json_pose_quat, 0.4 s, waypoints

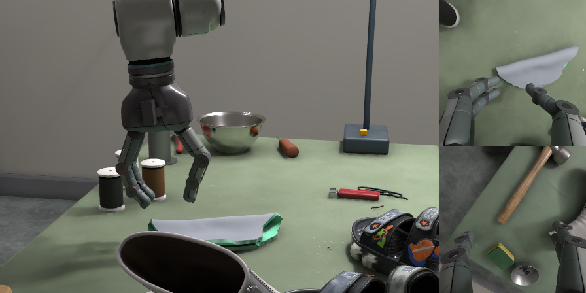R 677 34 144, 0 0 -100, 0 100 0, 126, tips 0 -75 146, 12 74 147, -12 74 147. L 291 517 72, 7 8 -99, 69 72 10, 42, tips 0 30 145, 12 -29 147, -12 -29 146. Camera 1051 92 367, -80 54 -26, 56 83 0
{"right": {"position": [0.677, 0.034, 0.144], "rotation": [0.001, 0.000, -1.000, 0.001], "gripper": 0.126, "thumb": [0.000, -0.075, 0.146], "index": [0.012, 0.074, 0.147], "middle": [-0.012, 0.074, 0.147]}, "left": {"position": [0.291, 0.517, 0.072], "rotation": [0.019, 0.371, 0.927, 0.049], "gripper": 0.042, "thumb": [0.000, 0.030, 0.145], "index": [0.012, -0.029, 0.147], "middle": [-0.012, -0.029, 0.146]}}

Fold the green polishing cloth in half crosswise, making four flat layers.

{"right": {"rotation": [0.001, -0.001, -1.000, 0.001]}, "left": {"position": [0.275, 0.504, 0.060], "rotation": [0.019, 0.225, 0.971, 0.083], "gripper": 0.043, "index": [0.012, -0.029, 0.146], "middle": [-0.012, -0.029, 0.147]}}
